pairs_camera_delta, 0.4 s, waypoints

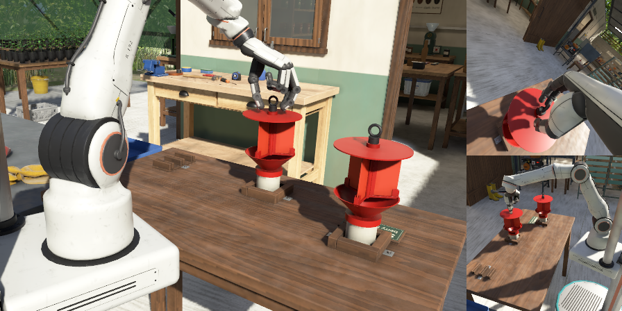R 114 -153 1283, 2 95 30, 100 0 -7, 44, tips 21 34 176, 34 99 178, 9 99 178, -14 58 90, -31 57 80. Base. Camera 1392, 4 -95 -31

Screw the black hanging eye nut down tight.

position x=-1 y=+0 z=-1 rotation rx=+1.5 ry=-33.7 rz=-10.8 thumb thumb_x=+0 thumb_y=+0 thumb_z=+0 index index_x=+0 index_y=+0 index_z=+0 middle middle_x=+0 middle_y=+0 middle_z=+0 ring ring_x=+0 ring_y=+0 ring_z=+4 little little_x=+1 little_y=+0 little_z=+3 | base forward=+0 left=+0 turn_left=+0.0
